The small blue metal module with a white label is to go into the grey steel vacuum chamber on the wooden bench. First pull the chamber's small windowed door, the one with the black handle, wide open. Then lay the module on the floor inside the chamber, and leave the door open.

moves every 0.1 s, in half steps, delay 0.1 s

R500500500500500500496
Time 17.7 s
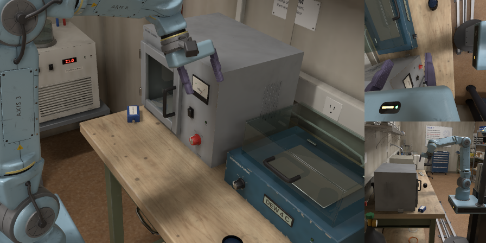C532 R506606453536588468418514445072e428551415

R498504506506502500500
R493510514515502499487
R484520535530508498500
R472532556549516498484
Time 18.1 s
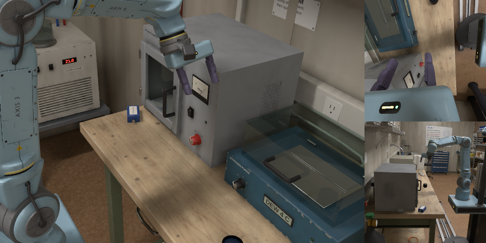C532 R505607455536590475417519448056e427551414

R463544574563528501500
R455550586572542506490
R453554592570552512500
R451554591562558517500
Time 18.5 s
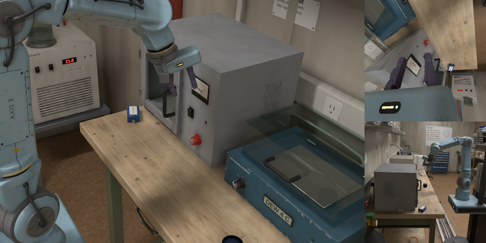C532 R497617472532594511407533483040e424551410

R452554589552560522500
R452554587545560524500
R455552580533554520500
R454550577525550519500
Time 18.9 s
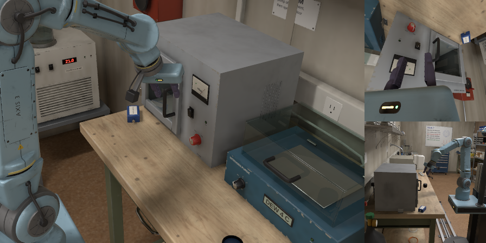C532 R486629491527591533408515535040e426551414

R460542566516540514500
R468534555510530508500
R476524538507520505500
R485516524503512503500
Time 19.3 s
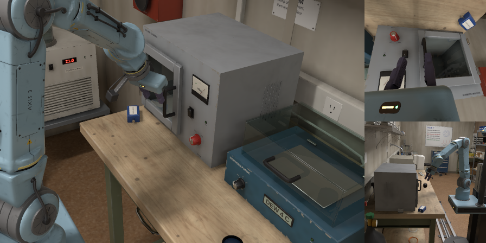C532 R479637503528589535419502558040e429552423

R492508510502506501500
hold
R500500500
hold
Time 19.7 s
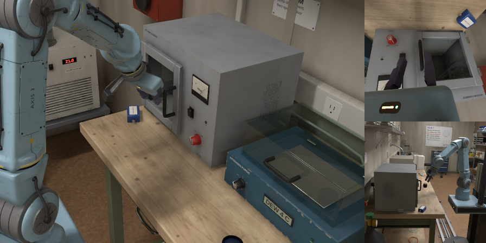C532 R477639506529589535422500563040e430553425

hold
R503502503
R508508507500500500496
R519516517
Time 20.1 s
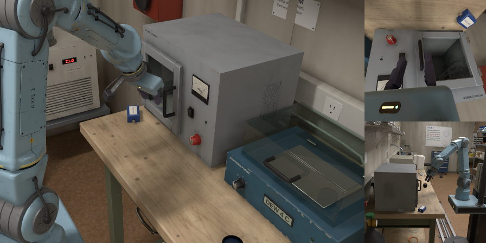C532 R477639507529589535422500563039e430553426

R529524527500500500495
R536528532
R537526532500500500494
R535520527
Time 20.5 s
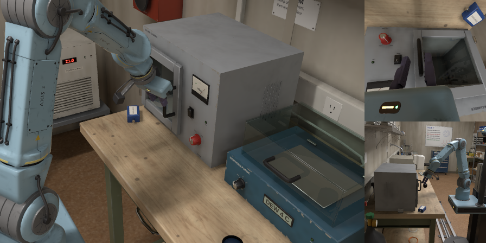C532 R484645513529589535422500563030e434555433

R529514521
R521508512
R513504505
R506500500
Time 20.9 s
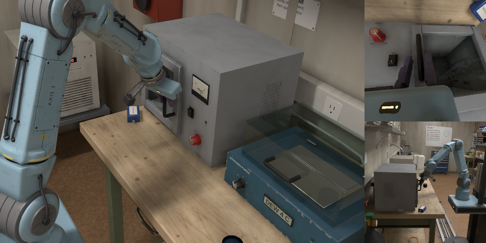C532 R489647517528589535422500563026e439558439

R503498499500500500497
hold
R500500500500500500475
hold
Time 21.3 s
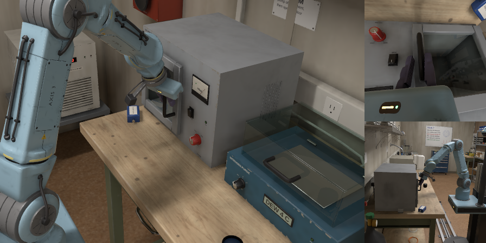C532 R490647517528589535422500563021e440558440

hold
hold
hold
hold
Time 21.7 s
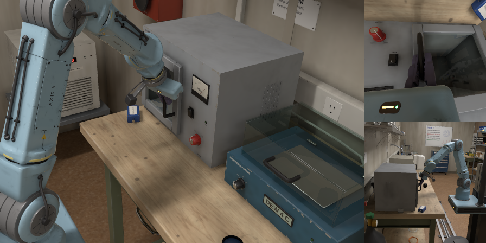C532 R490647516529589535422500563010e440558440

hold
hold
R496500499500502500500
R491500497500506500500
R477500492500512500500
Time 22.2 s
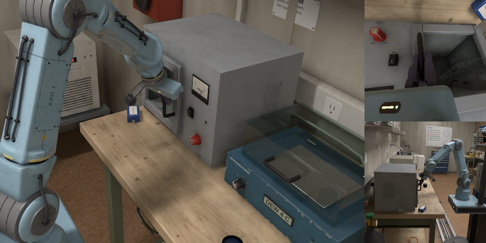C532 R490647516529589535423500563010e440558440

R462500487500520500500
R446500483498526499500
R436500484498532499500
R427500489498534499500
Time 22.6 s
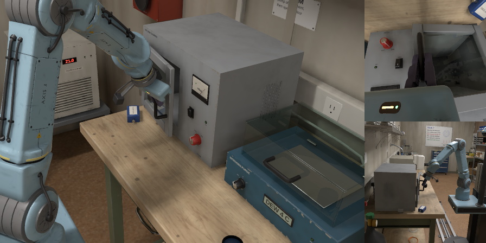C532 R482647514534589531433500574010e433557439

R426500493498536499500
R426500499498536499500
R426500506498534499500
R426500512498534499500
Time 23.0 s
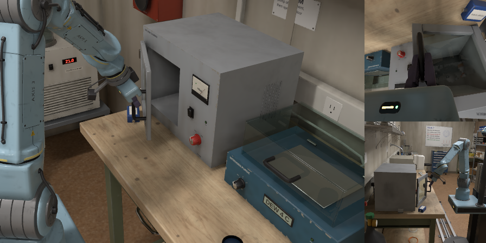C532 R467647512541589521456499590010e423556438

R428500517498534499500
R428500524497536501500
R431500529497536501500
R432498536497534501500
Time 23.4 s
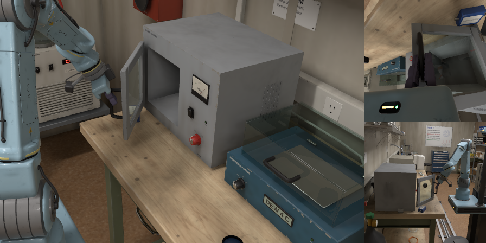C532 R451647515545589509482499598010e417557443

R435498541497534501500
R437498546497534501500
R442498550499534502500
R447498555499536502500e464540561
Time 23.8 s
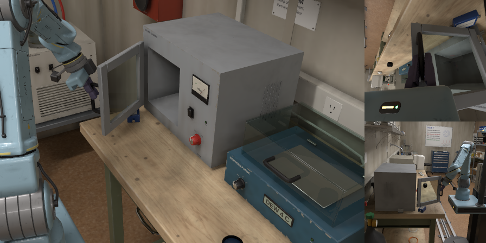C532 R438647521546589498506499600010e410562453

R452498557499536502500
R457498561499534502500
R462498565499534502500
R468498567500534500500
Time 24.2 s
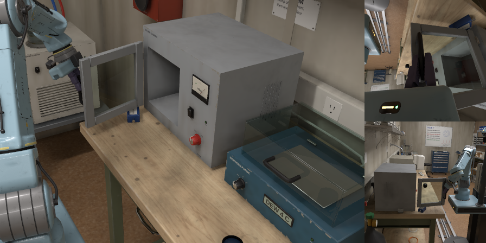C532 R427647532543589485534500594010e402572467

R474498569500534500500
R480498563500532500500
R485498554501526503500
R494498536501516503500
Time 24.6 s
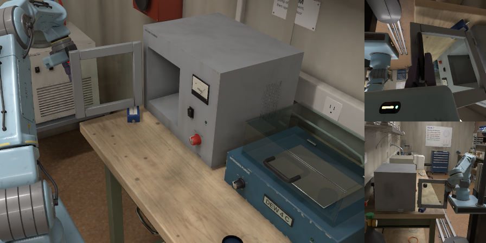C532 R419647546538589473558500582010e399587482

R496500522501510503500
R498500512
R501500504
hold
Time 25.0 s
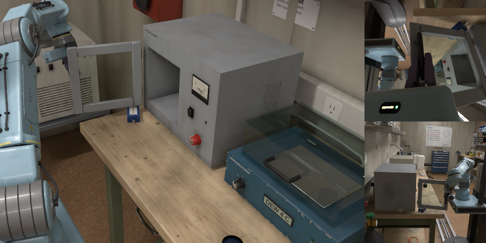C532 R417647553534589469568500574010e400594488

hold
R501500503501500503518
hold
R500500500
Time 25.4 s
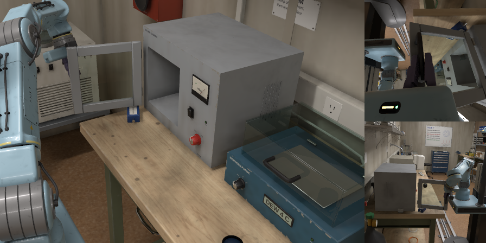C532 R418647553534589469568500574017e400594488

hold
hold
R495498507
R491494514500496500500
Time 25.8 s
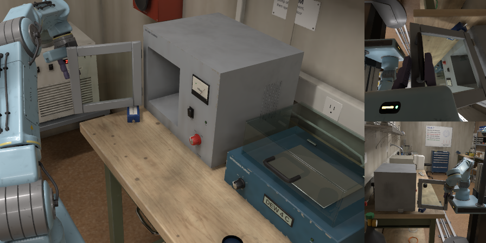C532 R417647553533589469567500574028e400594488

R481490525501484503500
R469490529502468507508
R462500512499446510500
R462508489498426512514
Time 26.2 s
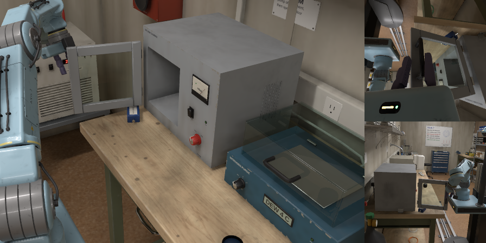C532 R412646558535590476553502585033e399597490

R463510466496416511500
R466510452493414508500
R471512443492412506507
R478512435490408505500
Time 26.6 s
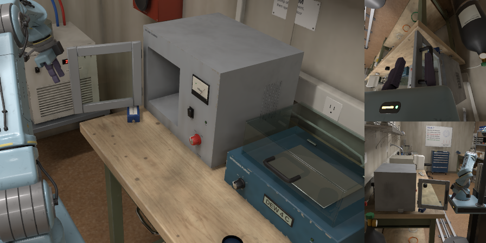C532 R404648550538592496492508599045e397582477

R490512433488404504507
R505514436487400502500
R522514442488402498506
R534514451489402496500
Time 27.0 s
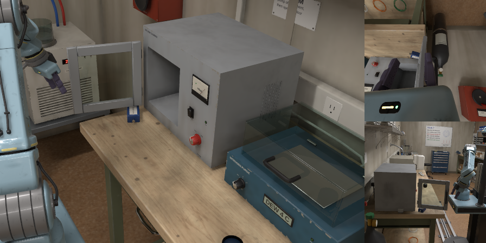C532 R404651536532593515427515566059e403568461

R546514461489402494503
R555516470491402488500
R562516475493402483500
R564516482495402479500
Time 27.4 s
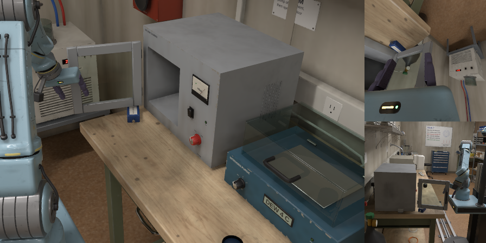C532 R414655528523593529403525497065e414560450

R568518488494404475504
R570518493495406471500
R571518497497406467500
R574518501498406463500
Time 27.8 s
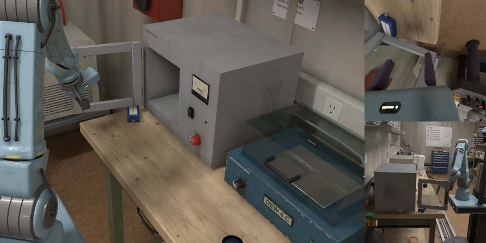C532 R429659526516590540436541435069e424558445

R573520502499410460500
R575518505501410456500
R569516507501412456500
R566514511502418458500
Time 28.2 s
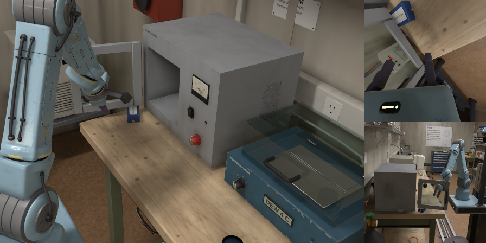C532 R445663527513585551508550414069e434559446

R561512513504424459500
R558510516508428458500
R551508518510432459500
R552504522513432458500e499518534
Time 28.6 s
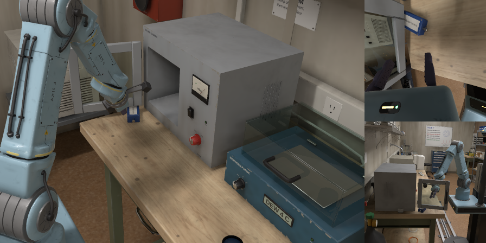C532 R458666530507580560566541437069e435562450

R552502527515432457500e516520533
R548500532518434455500
R540496537523436457500
R532492537526444462500
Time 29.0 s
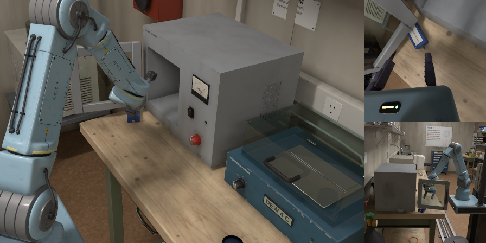C532 R467666535500572570595521478069e437566458

R519490530520462473500
R510492520514478484500
R503496510508490494500
hold
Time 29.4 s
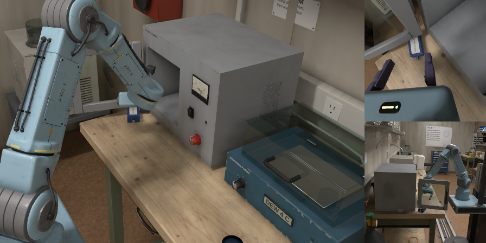C532 R472664542491560579599500512069e441570463

R499500502500500500500
R500500500
hold
hold
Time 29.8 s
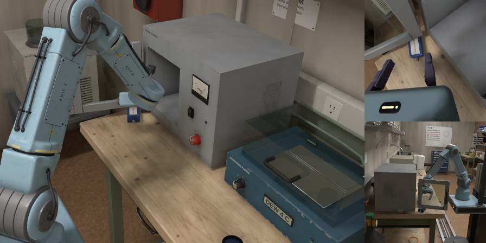C532 R472664542491560579599500512069e442571464

R499502502
R498506506
R497514509
R496528518
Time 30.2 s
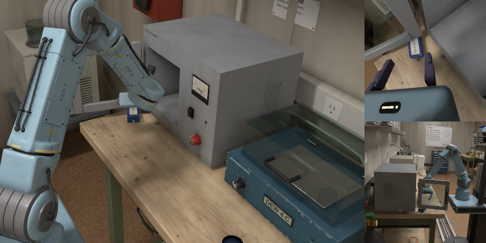C532 R472664543491560579599500512069e442571464

R493538527500498500500
R491544531
R491544533500500500493
R489540530
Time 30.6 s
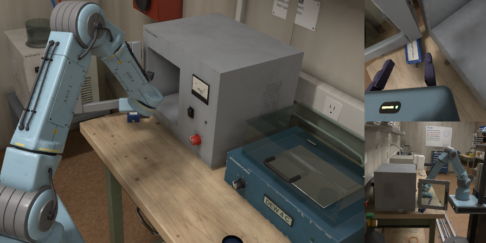C532 R471673549490560579599500513069e443576471

R489536526500500500485
R489530519
R488520515500500500496
R490510509
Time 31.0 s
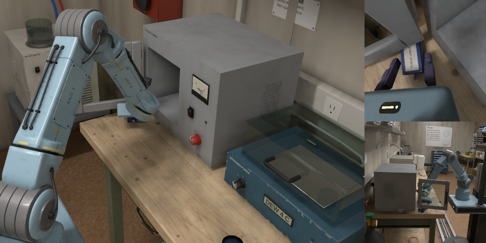C532 R468681554490560579599500513052e443583478

R493506502
hold
hold
hold
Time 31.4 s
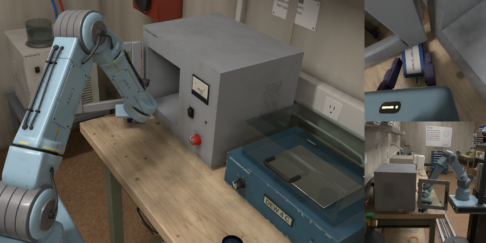C532 R467682555490560579599500512050e442584479

R500500500500500500460
R500500500500500500460
R500500500500500500460
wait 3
R500500500500500500460
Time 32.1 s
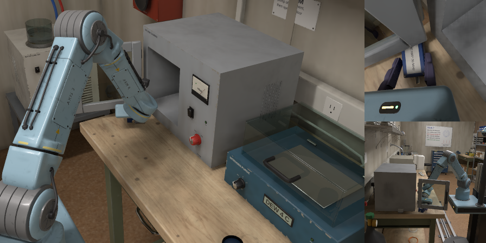C532 R467682555490560579599500512045e442584479

R500498500500500500490
R500498500500500500490
R500500500500500500490
hold
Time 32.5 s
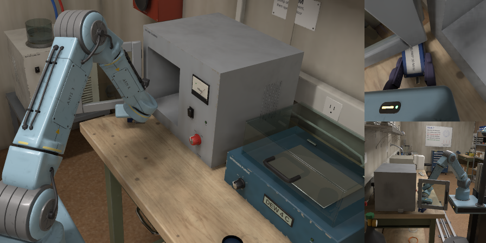C532 R467682555490560579599500512041e442584479

hold
hold
hold
hold
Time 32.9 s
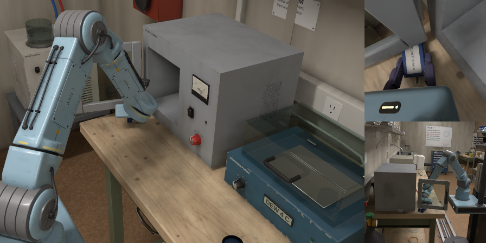C532 R467682555490560579599500512041e442584479

R501498496
R501498490
R503496480
R504496470
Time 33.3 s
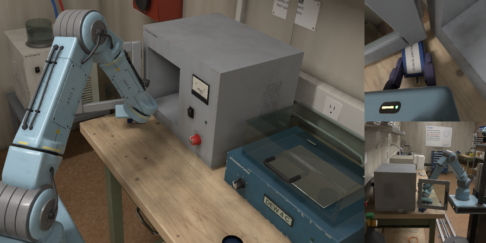C532 R467682553490560579599500513041e442583479

R505494455500502500500
R507490445497504501500
R509480438496512501500
R512470434491522501500
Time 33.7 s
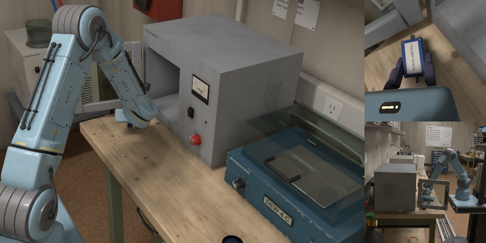C532 R469680543492561579600500510041e443580474

R516462438489538502500
R521458446487552502500
R524458455490560499500
R523464470494560498500
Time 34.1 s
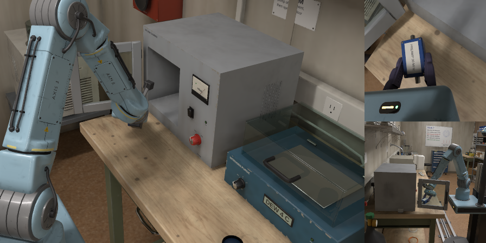C532 R473671530515567572598501478041e435569464

R522470485499558496500
R522476491505556493500
R521480501509550493500
R519486507510544491500
